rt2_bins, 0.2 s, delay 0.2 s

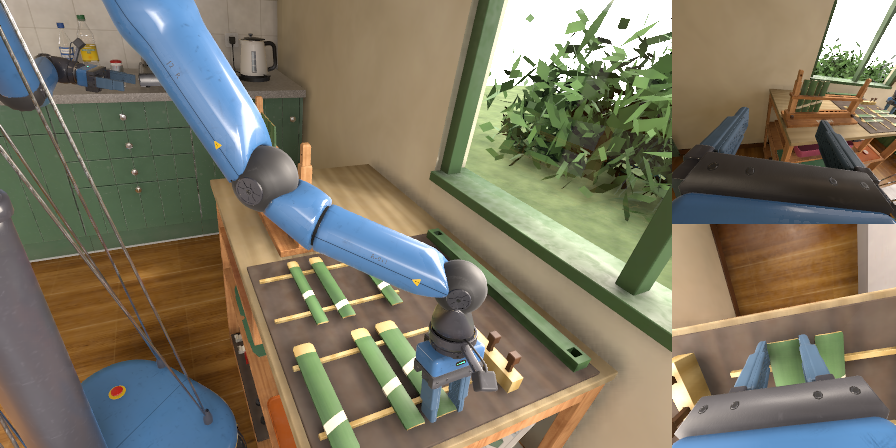R 123 -753 24, -11 -14 -98, -77 64 0, 42. L 527 418 294, 54 -83 -14, -84 -55 0, 94. Base. Camera -319 -737 589, 78 35 -52, 45 -89 7

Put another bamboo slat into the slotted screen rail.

0 128 128 131 128 128 128 169 128 128 128 128 128 128 0 128 128 128
